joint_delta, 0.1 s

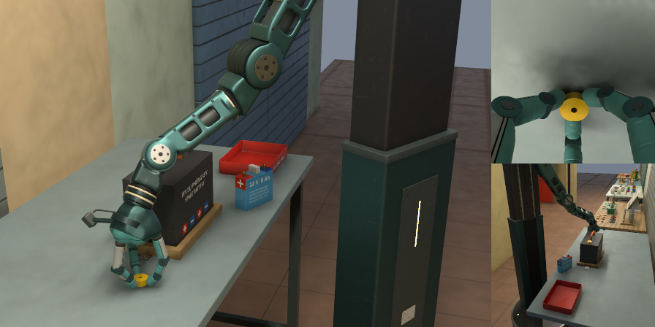R joints -79 27 35 31 -27 136, 138 456 797, 0 -1 -100, 18 -98 1, 22, tips 0 -18 152, 17 10 152, -18 10 152. Torso joints 841. Base. Camera -842 1039 1450, 71 -62 -35, -66 -75 0

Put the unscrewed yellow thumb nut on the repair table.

R500500501500499500486t500504499i494498498m506497498 B500500500
